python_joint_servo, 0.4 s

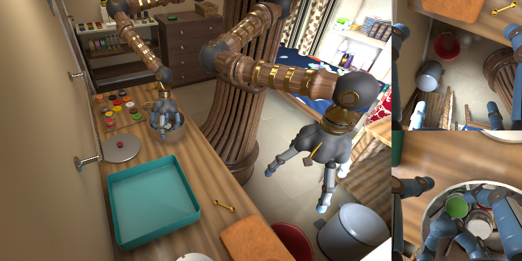R joints 24 85 -124 110 51 -49 -116, 597 31 56, 25 23 -94, -71 -62 -34, 19, tips 0 -64 179, 29 0 179, 0 -26 113, -30 1 179. L joints -2 77 81 95 -78 -100 44, 557 675 283, 0 0 -100, 70 -71 0, 195, tips 0 110 179, 110 0 179, 0 -110 179, -110 0 179. Torso joints 383. Base. Camera 1065 709 798, -53 -52 -67, -71 71 1
right.servo_j([0.413, 1.490, -2.169, 1.928, 0.887, -0.859, -2.026])
right.gripper.move(0.019)
right.move_thumb(0.000, -0.064, 0.179)
right.move_index(0.029, 0.000, 0.179)
right.move_middle(0.000, -0.026, 0.113)
right.move_ring(-0.030, 0.001, 0.179)
left.servo_j([-0.038, 1.341, 1.411, 1.665, -1.353, -1.746, 0.762])
left.gripper.move(0.195)
left.move_thumb(0.000, 0.110, 0.179)
left.move_index(0.110, 0.000, 0.179)
left.move_middle(0.000, -0.110, 0.179)
left.move_ring(-0.110, 0.000, 0.179)
torso.move(0.383)
base.move(0.000, 0.000, 0.000)

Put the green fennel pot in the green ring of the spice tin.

right.servo_j([0.412, 1.477, -2.176, 1.920, 0.871, -0.856, -2.023])
right.move_index(0.023, 0.000, 0.176)
right.move_ring(-0.024, 0.001, 0.177)
